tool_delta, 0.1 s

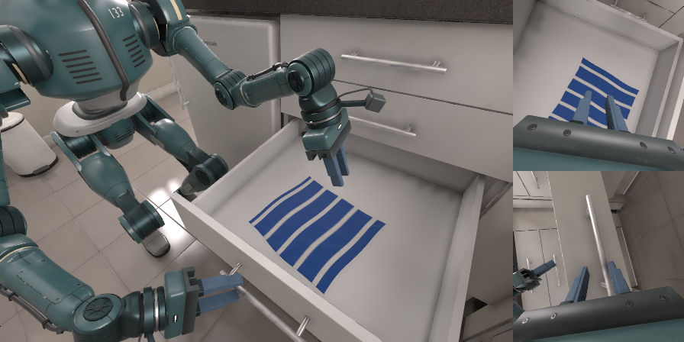R -79 448 168, 86 37 34, -27 92 -30, 35. L 144 335 338, 32 92 -23, -54 -2 -84, 26. Camera 976, -5 67 74, 100 8 0

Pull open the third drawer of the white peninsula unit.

R503499489501500500499 L500500499500500500500
